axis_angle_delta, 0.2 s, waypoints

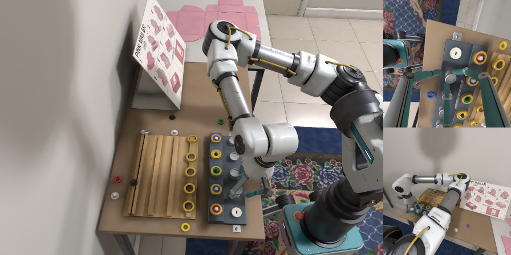R 423 -10 36, 15 -5 -99, 85 -50 15, 33, tips 0 -23 200, 20 11 199, -20 11 199. Camera 651 394 907, -10 -61 -79, -99 14 2

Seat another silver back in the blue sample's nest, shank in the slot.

position: 0.0 0.0 -0.1; gripper: 3.8; thumb: 0.0 -0.8 0.0; index: 0.0 0.4 -0.1; middle: 0.2 0.4 -0.1
